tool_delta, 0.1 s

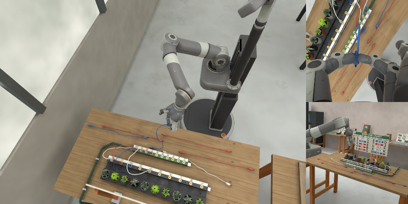R -9 1159 500, -35 91 -22, -20 15 97, 5, tips 0 -16 158, 30 96 175, 0 12 160, -30 97 175. Base. Camera 1547, -8 86 50, 100 9 0

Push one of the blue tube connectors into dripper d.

R524554486497505494495t500516489i500499501m500474481r500498501 B500500500
